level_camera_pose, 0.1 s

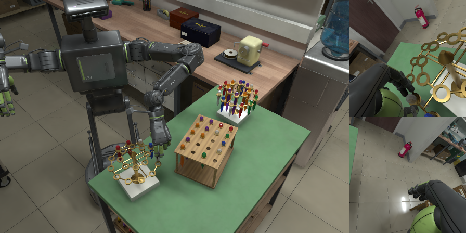R -594 653 776, 0 100 1, 25 1 -97, 96, tips 15 -12 123, 21 106 124, 4 106 125, -13 107 122, -28 104 102. L -72 891 743, -1 100 -1, -26 0 97, 23, tips 15 -28 125, 24 -66 126, 6 -65 125, -10 -39 63, -21 -38 57. Base. Camera 1067, 0 68 73, 100 0 0
R351663444500600501525501403096t500500500i500500500m500500500r500500500l500500500 L482723436499600499474500597023t500500500i500500500m500500500r500500500l500500500 B500500500

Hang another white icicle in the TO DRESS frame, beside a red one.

R352663444500600501525501403096 L482723436499600499474500597022i501501499r500500502l500500501
